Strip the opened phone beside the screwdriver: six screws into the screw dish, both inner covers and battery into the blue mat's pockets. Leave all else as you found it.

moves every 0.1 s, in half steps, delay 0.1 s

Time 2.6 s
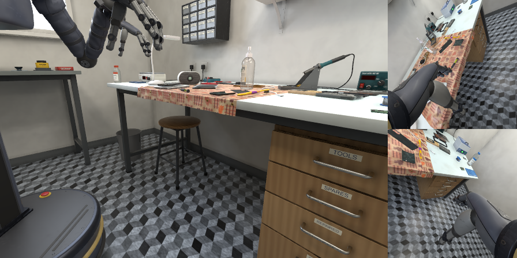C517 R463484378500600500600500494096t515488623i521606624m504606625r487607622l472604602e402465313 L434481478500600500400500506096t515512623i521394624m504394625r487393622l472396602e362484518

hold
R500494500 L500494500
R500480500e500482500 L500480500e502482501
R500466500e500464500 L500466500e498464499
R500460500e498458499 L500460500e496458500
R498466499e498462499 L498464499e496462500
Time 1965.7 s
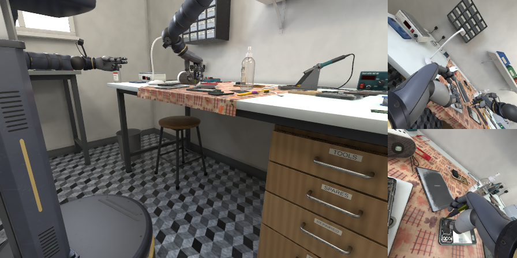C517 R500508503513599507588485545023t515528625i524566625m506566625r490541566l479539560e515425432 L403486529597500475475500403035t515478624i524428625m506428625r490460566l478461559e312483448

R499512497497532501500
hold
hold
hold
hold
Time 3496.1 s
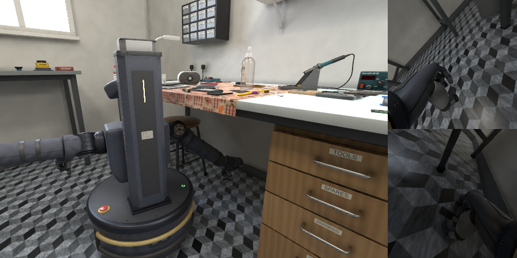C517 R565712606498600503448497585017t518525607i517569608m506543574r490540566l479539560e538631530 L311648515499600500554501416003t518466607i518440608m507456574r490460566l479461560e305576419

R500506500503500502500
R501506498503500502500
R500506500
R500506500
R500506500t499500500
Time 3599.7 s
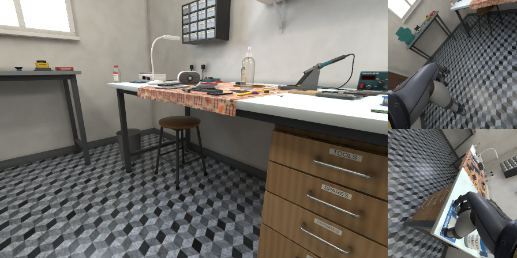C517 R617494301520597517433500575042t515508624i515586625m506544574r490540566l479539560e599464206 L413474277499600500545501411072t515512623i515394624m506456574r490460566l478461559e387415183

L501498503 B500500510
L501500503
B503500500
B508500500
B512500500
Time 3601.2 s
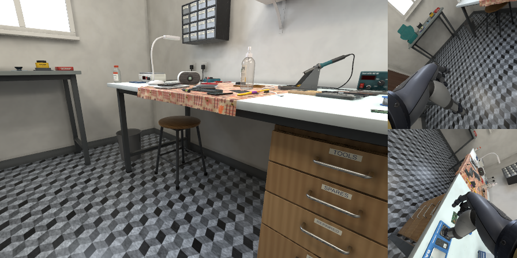C517 R600494331519596518431500572042t515508624i515586625m506544574r490540566l479539560e584464236 L396474300499600500548501412072t515512623i515394624m506456574r490460566l478461559e374416205

B553500501
B557500501
B559500501
B561500501
B564500501
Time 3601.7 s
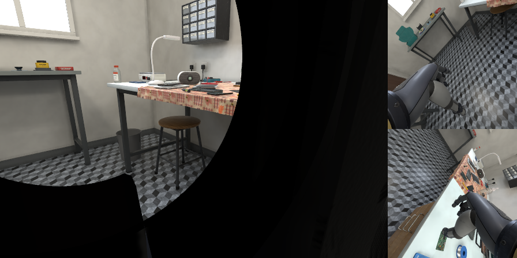C517 R585494358519596518430500572042t515508624i515586625m506544574r490540566l479539560e570464263 L381474326499600500548501412072t515512623i515394624m506456574r490460566l478461559e359416231

B566500501
B568500501
B569500501
B571500501
B572500501
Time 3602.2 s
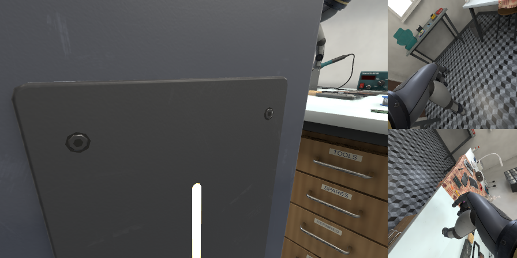C517 R567494391519597518430500572042t515508624i515586625m506544574r490540566l479539560e552464295 L363474359499600500549501413072t515512623i515394624m506456574r490460566l478461559e342416264

B573500501
B573500501
B574500501
B574500501
B573500501
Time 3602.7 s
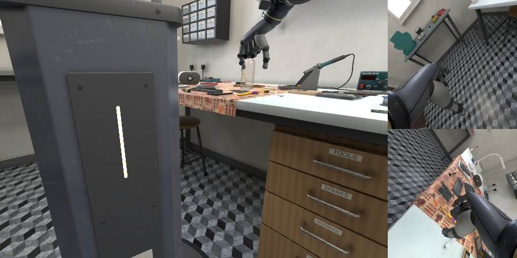C517 R547494427519597518430500571042t515508624i515586625m506544574r490540566l479539560e532464331 L343474394499600500549501413072t515512623i515394624m506456574r490460566l478461559e322416299

B573500502
B573500502
B572500501
B570500501
B569500501
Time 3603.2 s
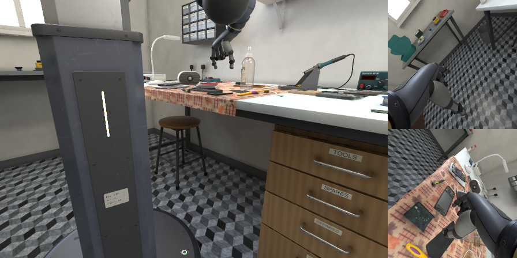C517 R526494463519597518430500571042t515508624i515586625m506544574r490540566l479539560e512464367 L323474429499600500549500413072t515512623i515394624m506456574r490460566l478461559e302416334

B568500501
B566500501
B564500501
B561500501
B559500501
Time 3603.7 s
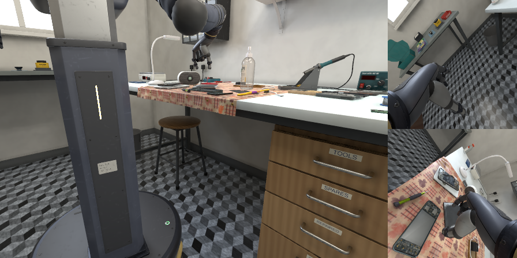C517 R508494496519597518429500571042t515508624i515586625m506544574r490540566l479539560e494464400 L304474461499600500550500413072t515512623i515394624m506456574r490460566l478461559e284416366

B556500501
B553500501
B550500501
B547500501
B543500501
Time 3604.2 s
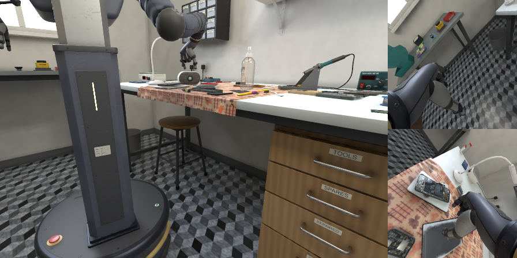C517 R492494524519597518429500570042t515508624i515586625m506544574r490540566l479539560e479464427 L289474488499600500550500413072t515512623i515394624m506456574r490460566l478461559e269416392

B539500500
B536500500
B533500500
B528500501
B524500501
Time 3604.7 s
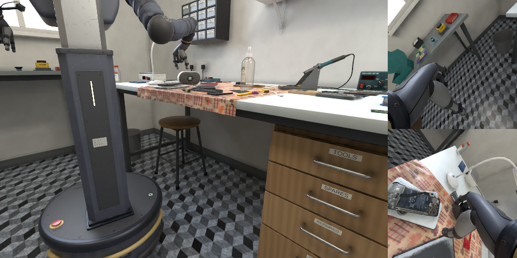C517 R481494542519597518429500570042t515508624i515586625m506544574r490540566l479539560e468464446 L278474506499600500550500413072t515512623i515394624m506456574r490460566l478461559e258416411

B520500500
L501498498500502500500 B516500500
B511500500
B507500500
hold
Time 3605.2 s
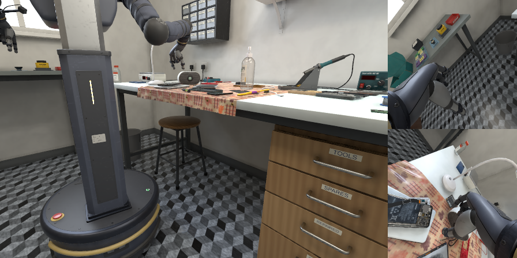C517 R476494552519597518429500570042t515508624i515586625m506544574r490540566l479539560e463464455 L273474515499600500550500413072t515512623i515394624m506456574r490460566l478461559e253416419

B501500493
B500500482
B500500468
R502500501 B500500456
R503500499500502500500 L503500502 B500500445
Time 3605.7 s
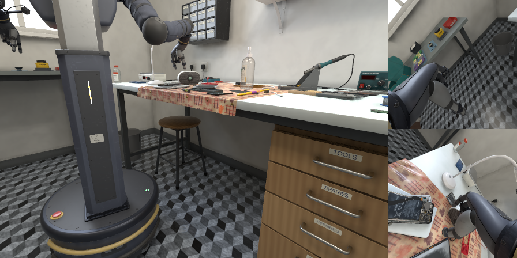C517 R480494547520596518432500574042t515508624i515586625m506544574r490540566l479539560e462464452 L275474521499600500545500411072t515512623i515394624m506456574r490460566l478461559e251416427

B500500437
R501500498 L502500501 B500500431
B500500427
B500500426
B500500428
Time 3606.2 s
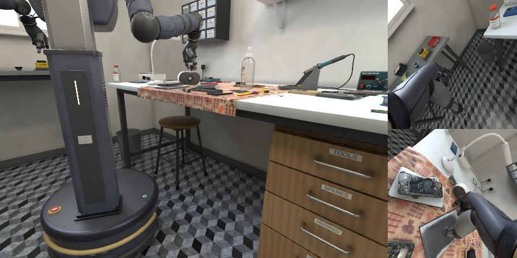C517 R497494522523596512453500588042t515508624i515586625m506544574r490540566l479539560e456464434 L293474547499600500522500402072t515512623i515394624m506456574r490460566l478461559e245416462

B500500433
B500500439
B500500448
B500500459
L498500499 B500500471
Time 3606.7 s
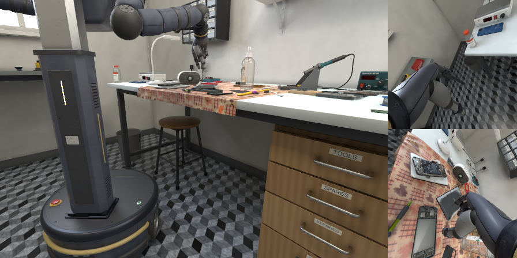C517 R508494493526597506477500597042t515508624i515586625m506544574r490540566l479539560e446464418 L316474568499600500497500400072t515512623i515394624m506456574r490460566l478461559e249416496

R499500502 B500500484
L497500498
R499500502
hold
hold
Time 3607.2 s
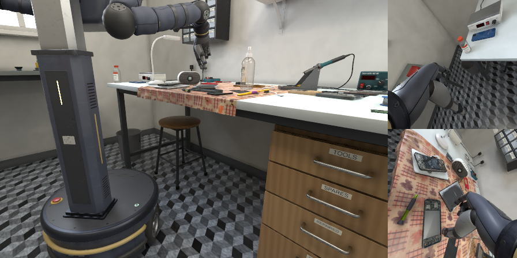C517 R509494486526596504482500598042t515508624i515586625m506544574r490540566l479539560e443464414 L321474571499600500491500400072t515512623i515394624m506456574r490460566l478461559e251415504

hold
R507528497500502500500t500493500i500507500
R514558493
R517568492500502500500
R516564494500504500500
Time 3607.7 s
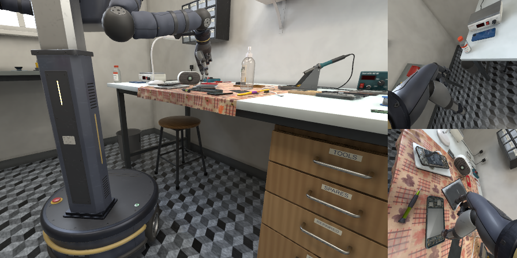C517 R511503485526597504483500599051t515502625i515592625m506544574r490540566l479539560e442466416 L321474571500600500491500400072t515512623i515394624m506456574r490460566l478461559e251416504

R512554496e498506506
R507542497
R505528496
R503516499
R500512500e502496497
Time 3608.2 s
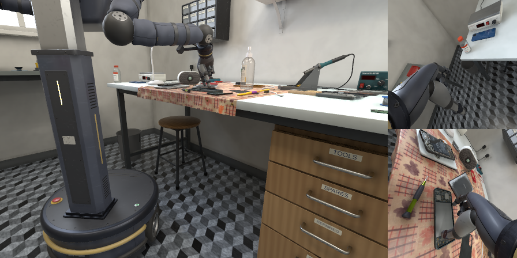C517 R514515484526597504485500599052t515501625i515593625m506544574r490540566l479539560e441468418 L321474571500600500491500400072t515512623i515394624m506456574r490460566l478461559e251415504

R500512500e505492492
R501512498e503496495
R500512500
R500508500
hold
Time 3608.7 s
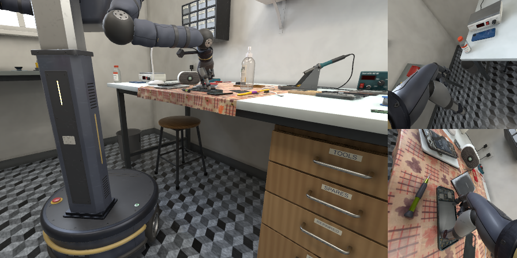C517 R513518484526597504485500599052t515501624i515593625m506544574r490540566l479539560e442468417 L321474571500600500491500400072t515512623i515394624m506456574r490460566l478461559e251416504

hold
R500504500502500501500i500501500
Rt500499500
R500508500502502501500
Rt501496500i500503500
R503508499502500501500i500504500
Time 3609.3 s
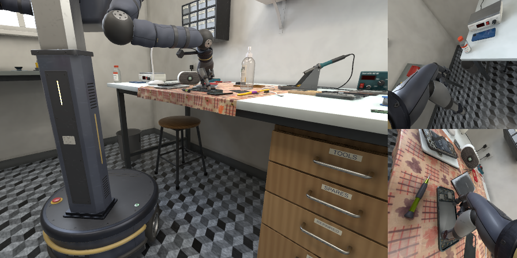C517 R513518484526597504485499599053t514500624i515593625m506544574r490540566l479539560e441468417 L321474571500600500491500400072t515512623i515394624m506456574r490460566l478461559e251416504

R503508499t502496500i500505500
Rt502496500
Ri500506499
Rt502495499i500507499
Rt503495499
Rt503494499i500508498
Ri500509498
Rt503493499
R503506499i501510498
R503502499i501511497
